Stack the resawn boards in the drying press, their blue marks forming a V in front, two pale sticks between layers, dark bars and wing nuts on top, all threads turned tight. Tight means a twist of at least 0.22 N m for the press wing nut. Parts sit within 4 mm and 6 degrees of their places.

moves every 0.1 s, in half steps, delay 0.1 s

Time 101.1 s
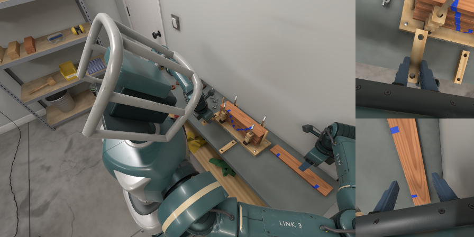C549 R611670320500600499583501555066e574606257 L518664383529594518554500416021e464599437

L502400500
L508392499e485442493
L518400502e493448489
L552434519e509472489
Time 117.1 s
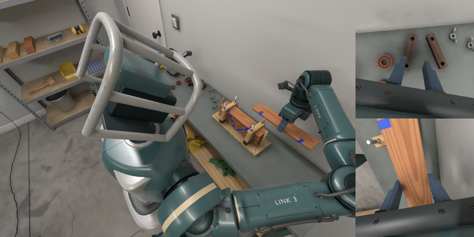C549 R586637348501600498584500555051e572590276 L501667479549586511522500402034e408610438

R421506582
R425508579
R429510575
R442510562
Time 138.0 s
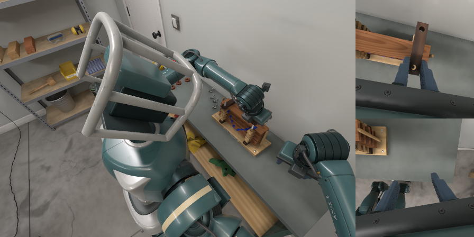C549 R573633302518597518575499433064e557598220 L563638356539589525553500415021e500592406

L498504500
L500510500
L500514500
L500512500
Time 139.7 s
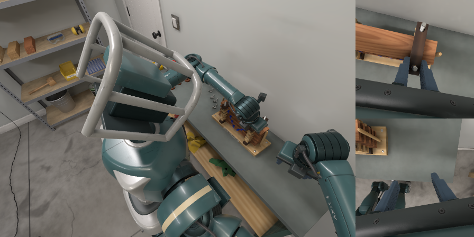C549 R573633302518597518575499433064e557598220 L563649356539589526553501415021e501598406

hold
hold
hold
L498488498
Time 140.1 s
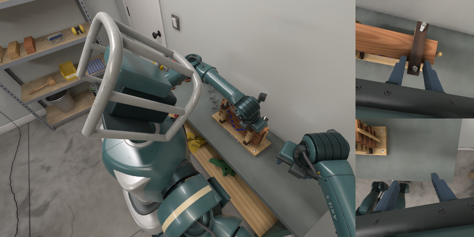C549 R573633302518597518575499433064e557598220 L563649356538589525553501415034e501598406

L491468495
L482444496
L470426501498500502500
L456432522495498507500
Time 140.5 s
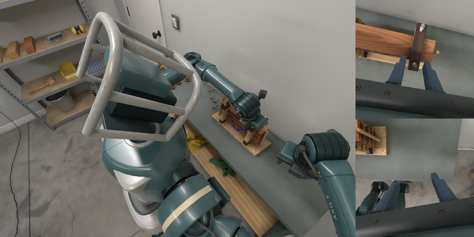C549 R573633302518597518575499433064e557598220 L561643356538589525553501415034e500595406

L441462552491500513500
L433488577489500515500
L436498586488500517500
L442498590488498517500
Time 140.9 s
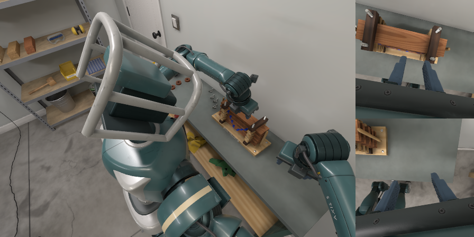C549 R573633302518597518575499433064e557598220 L550634365531593520553501415034e491592417

L447500593488498517500
L453500597490500517500
L459500600490500517500
L467498602490500517500
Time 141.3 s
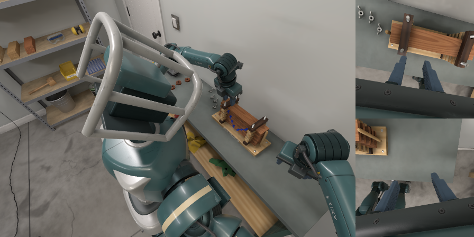C549 R573633302518597518575499433064e557598220 L539633385520597512553500415034e476595431

L474496603490500517500
L480502602490500517500
L485512602489498515500
L490536587493498513500e477514510
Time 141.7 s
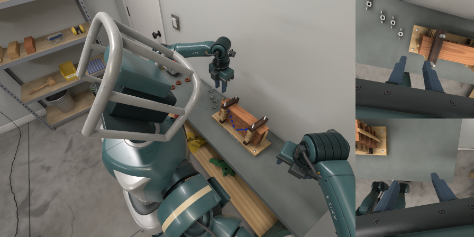C549 R573633302518597518575499433064e557598220 L534633407508600504553499415034e464598437

L494568563497500508500e485522507
L497592536499500506500
L500604516
L500604504500500500500
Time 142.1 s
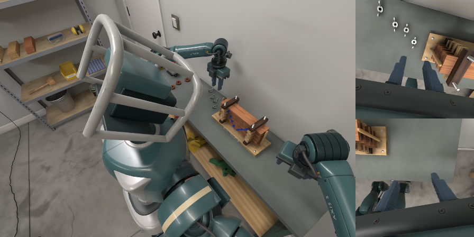C549 R573633302518597518575499433064e557599221 L533646421500600500553500416034e460604439

L500604500
L500588500
L500570500
L500542500
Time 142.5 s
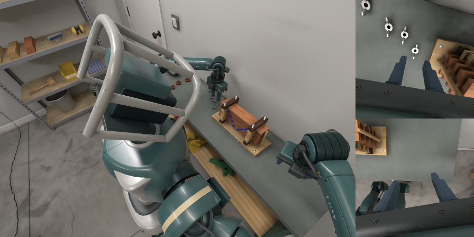C549 R573633302518597518575499433064e557598221 L533667422500600500554500416034e459613439

L500518500
hold
hold
L500520498
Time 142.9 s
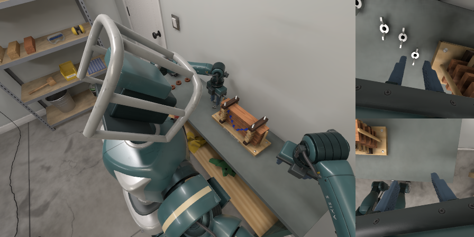C549 R573633302518597518575499433064e557598221 L533672422500600500554500416034e459615439

L502538498500502498500
L502548500
L502542500
L500532500
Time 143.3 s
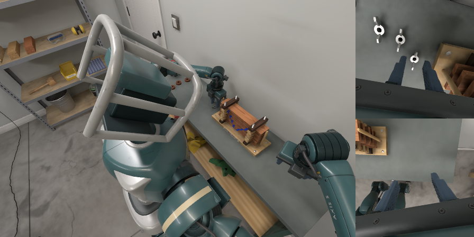C549 R573633302518597518575499433064e557598221 L533679422501600500553499415034e459618439

L500520500
L500510500
L500504500
hold
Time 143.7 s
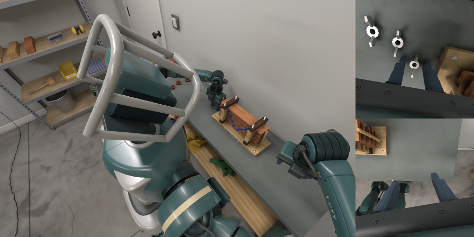C549 R573633302518597518575499433064e557598221 L533684421501600500553499415034e459620439

L500500500500500500466
hold
hold
hold
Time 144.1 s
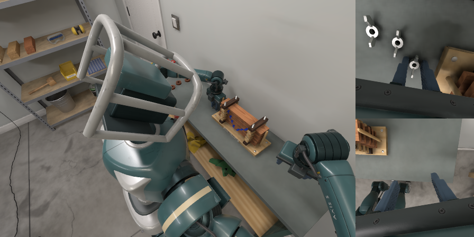C549 R573633302518597518575499433064e557598221 L533684421501600500553499415020e459620439

hold
hold
L500496500
L500480500
L500460500
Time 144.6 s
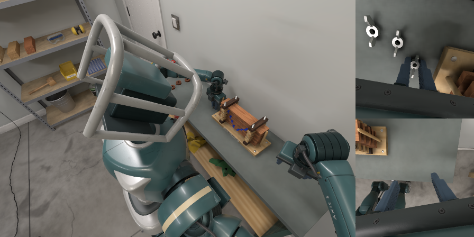C549 R573633302518597518575499433064e557598221 L533683421501600500553499415017e459620439

L500442500
L498432500
L500438500
L500452500
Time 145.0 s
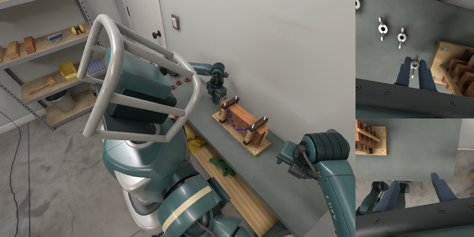C549 R573633302518597518575499433064e557598221 L533671422501600500553499415017e459616439

L500474500
hold
hold
hold
hold
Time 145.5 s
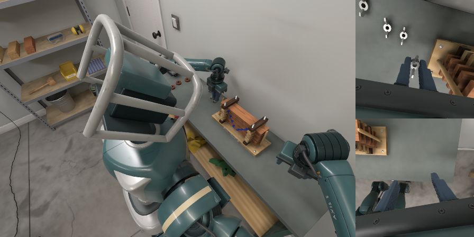C549 R573633302518597518575499433064e557598221 L533666422501600500553499415017e459613440

L500476498
L502450496500504500500e504472500
L503420486500514500500
L503410472498530502500
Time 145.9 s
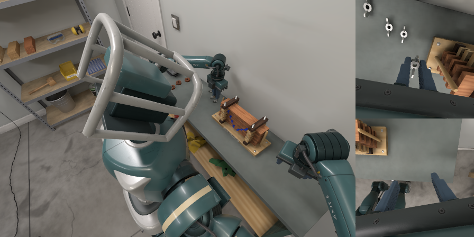C549 R573633303518597518575499433064e557598221 L533659421501600500551499414017e459611440

L507422451498554502500
L518442434500578500500
L536456432500590500500
L555462443500592500500
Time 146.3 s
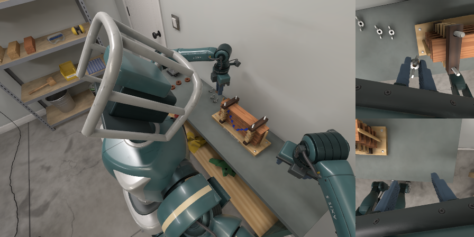C549 R573633302518597518575499433064e557598220 L535644410501600500509499400017e464604437

L575464461498590500500
L584470474498584500500
L569496485500562500500
L543518492502538498500
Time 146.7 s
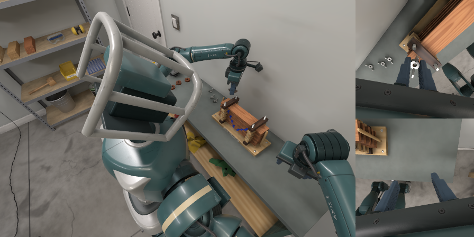C549 R573633302518597518575499433064e557598220 L551637402499600499449498414017e480600429

L520520498500518498500
hold
hold
hold
L498502500502500500500
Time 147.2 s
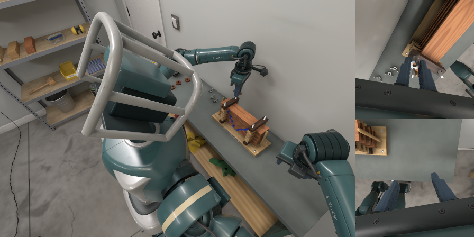C549 R573633302518597518575499433064e557598220 L555640401500600499439499421017e484601425

hold
L498502500502500498500
L498504500
L500510500
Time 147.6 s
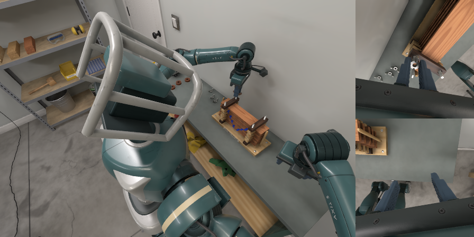C549 R573633302518597518575499433064e557598220 L554641401501600500439501421017e484601426

L500514500
L500512500
hold
hold
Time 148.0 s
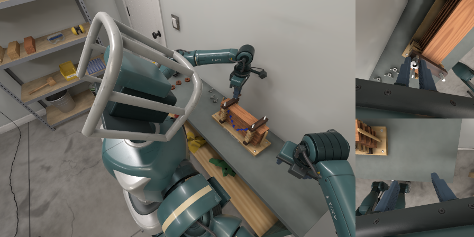C549 R573633302518597518575499433064e557598220 L554643401501600500439500421017e484602426

hold
L500506500
L500514500498500502500
L500516500
L500514500
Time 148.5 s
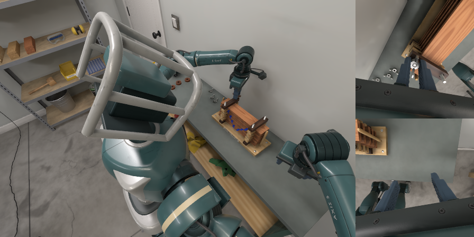C549 R573633302518597518575499433064e557598220 L554645401500600499439499421017e484603426

hold
hold
L500506500500500500513
hold
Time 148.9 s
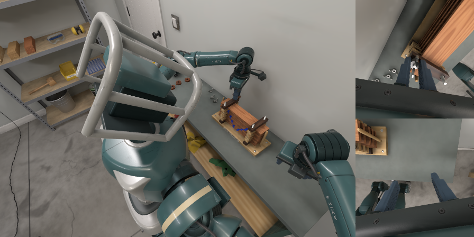C549 R573633302518597518575499433064e557598220 L554646401500600499439499421017e484604426

hold
hold
L500486500
L498466502500502500500
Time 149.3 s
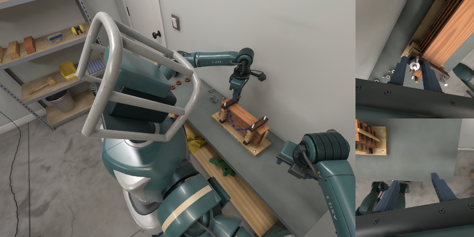C549 R573633302518597518575499433064e557598220 L554646401500600499439499421030e484604426

L495452511500518500500
L484448524500544500500
L476462538500566500500
L470488549500582500500
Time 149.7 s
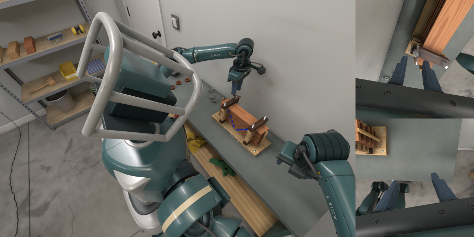C549 R573633302518597518575499433064e557598220 L552637404500600499424500435030e483600427

L469516553500590500500
L467536555500592500500
L467550553500592500500
L467564553500592500500
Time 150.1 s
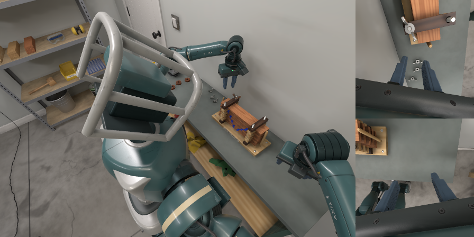C549 R573633302518597518575499433064e557598220 L546641416500600500400500494030e475602432

L469576551500592500500
L470584549500588500500
L472586547500580500500
L474586543500572500500
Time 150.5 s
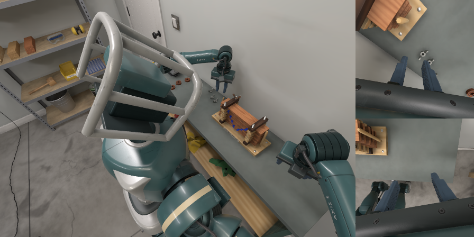C549 R573633302518597518575499433064e557598220 L540657427500600499417501556030e466610437

L479576534500560500500
L484560526500546500500
L491536515502528500500
L495516507
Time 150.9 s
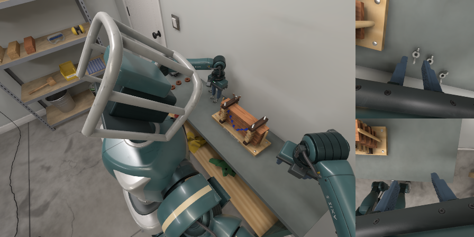C549 R573633302518597518575499433064e557598220 L536671433500600499445501583030e460616439

L498502502500502500500
hold
hold
L502518498
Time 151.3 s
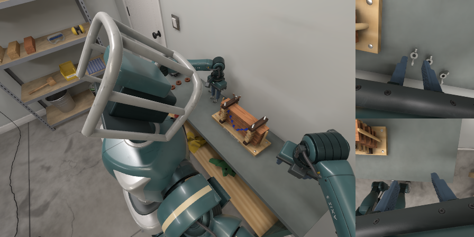C549 R573633302518597518575499433064e557598220 L535673434500600499447501585030e459617439

L504538498
L502548500
L502542500
L500532500
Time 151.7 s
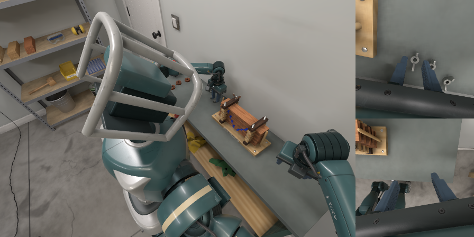C549 R573633302518597518575499433064e557598220 L536680434500600499447501585030e460619438

L500522500
hold
hold
hold
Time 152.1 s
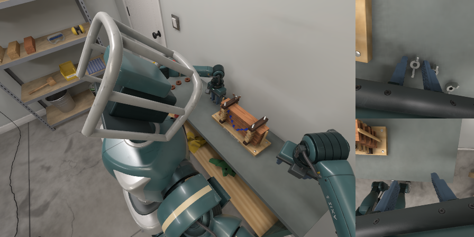C549 R573633302518597518575499433064e557598220 L536684434500600499447501585030e460621438

L500500500500500500470
hold
hold
hold
hold
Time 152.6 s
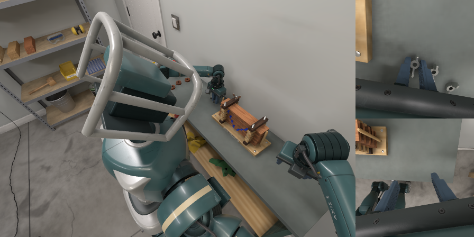C549 R573633302518597518575499433064e557598220 L536684434500600499447501585017e460621438

hold
L500490500
L500472500
L500450500
L500434500
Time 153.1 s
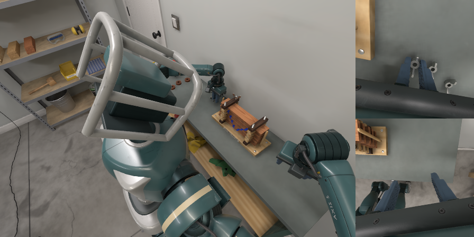C549 R573633302518597518575499433064e557598220 L536680434500600499447501585017e460621438

L500432498
L500444500e500472502
L500464500e500476502
L500484500e500490500
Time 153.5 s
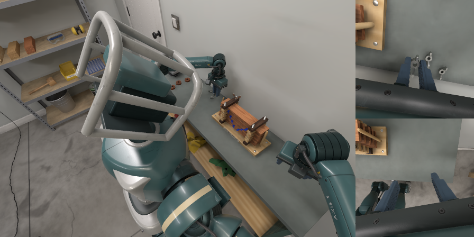C549 R573633302518597518575499433064e557598220 L536667434500600499447501585017e460615439

hold
hold
hold
hold
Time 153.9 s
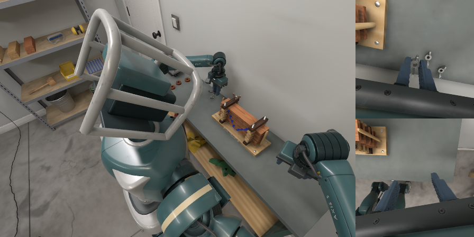C549 R573633302518597518575499433064e557597220 L536666434500600499447501585017e460614439

L500476500
L500448500
L502418496
L503404490500502500500
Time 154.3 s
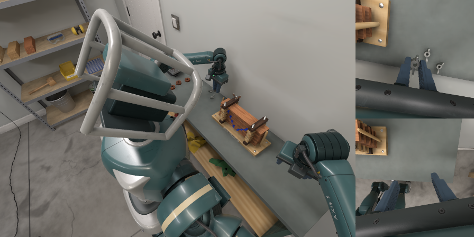C549 R573633302518597518575499433064e557597220 L536659434500600500447501585017e460612439

L510398473
L516404454500504500500
L525426429502508498500e537452482
L534454410502510498500e540456478
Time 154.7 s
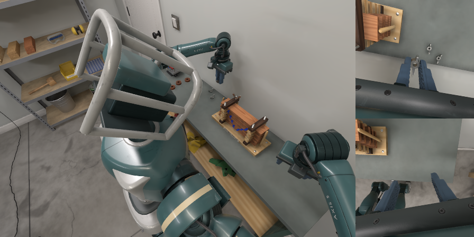C549 R573633302518597518575499433064e557597220 L538638426501600500449501586017e464603438

L537478398502510498500e550470473
L538488394500510498500
L540496394500510498500
L540502392500512498500
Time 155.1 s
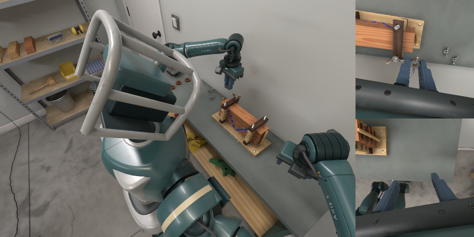C549 R573633302518597518575499433064e557597220 L545634405502600501455500589017e474596432

L540508392500512498500
L538510392500510498500
L538514394500510496500
L538518396502510496500
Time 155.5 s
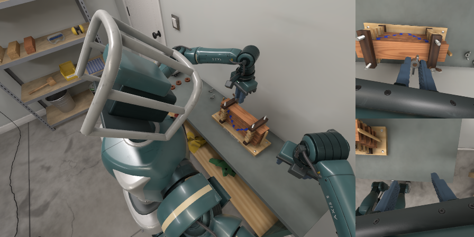C549 R573633302518597518575499433064e557597220 L553635382503600501463500593017e487596423

L539520398502510498500
L535520404500510498500
L529518421500508498500
L521514444500506498500
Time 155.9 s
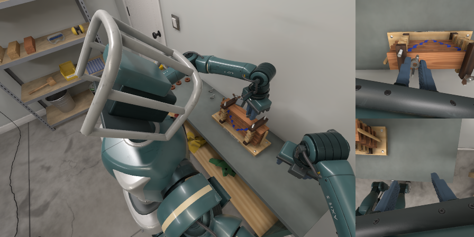C549 R573633302518597518575499433064e557597220 L560640361505600502470500595017e498597409

L511508471
hold
hold
hold
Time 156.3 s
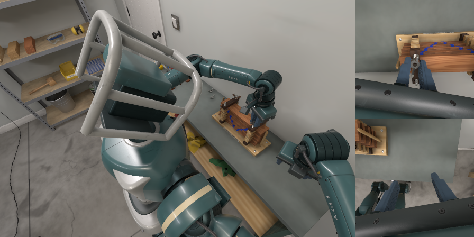C549 R573633302518597518575499433064e557597220 L562641355506600502471500596017e502597404

L500500500
L502504500
L502510502500498500500
L500514502
L500514502
